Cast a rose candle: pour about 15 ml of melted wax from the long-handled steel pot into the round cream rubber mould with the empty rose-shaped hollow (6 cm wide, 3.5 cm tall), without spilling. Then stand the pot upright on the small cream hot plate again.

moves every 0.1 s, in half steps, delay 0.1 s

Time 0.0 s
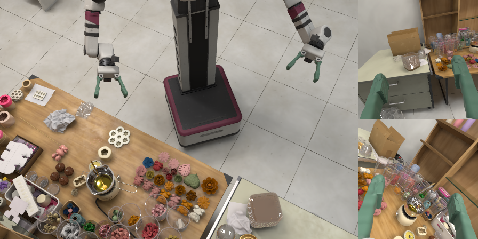C562 R423793432520507402408468479100e413739519 L611793452450507413413491549100e602761537

hold
R499498498
R499492487495502498500
R496478471488506497500
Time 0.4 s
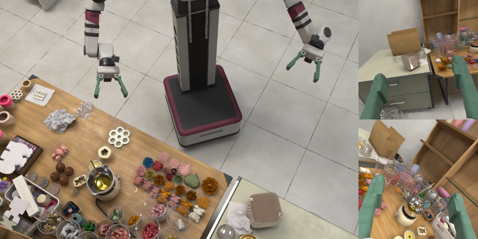C562 R423793432520507402408468479100e413739519 L611793452450507413413491549100e602761537

R493464455482508495500
R490448439475512494500
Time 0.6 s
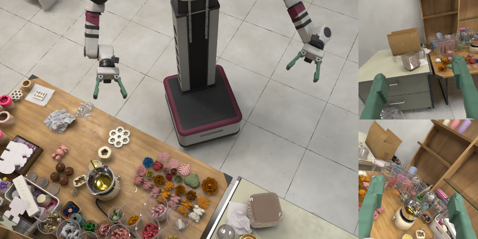C562 R422791429518503402407468482100e414740517 L611793452450507413413491549100e602761537

R485432426467516490500
R476418417462522488500
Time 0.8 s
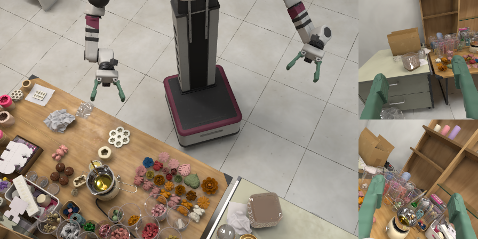C562 R421785422514494401405470489100e414742514 L611793452450507413413491549100e602761537

R466404414459528486500
R457392414453532484500
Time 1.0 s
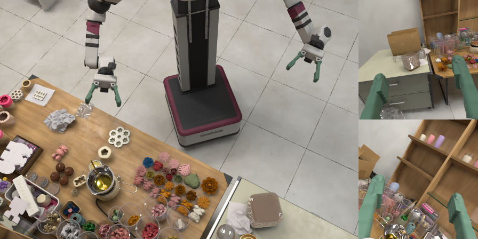C562 R419777413506479402404473500100e415745508 L611793452450507413413491549100e602761537

R446382419450538481500
R435380428449544474500
